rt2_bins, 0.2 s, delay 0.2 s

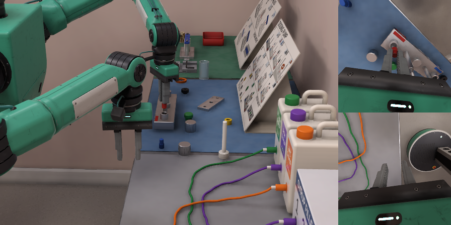R 448 -318 156, 0 1 -100, -100 -9 0, 31. L 507 169 99, -1 0 -100, -49 87 1, 11. Base. Camera 589 -1461 760, -4 92 -40, 100 4 0

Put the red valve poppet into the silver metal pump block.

0 128 128 128 128 128 128 184 127 127 125 128 128 128 255 128 128 128
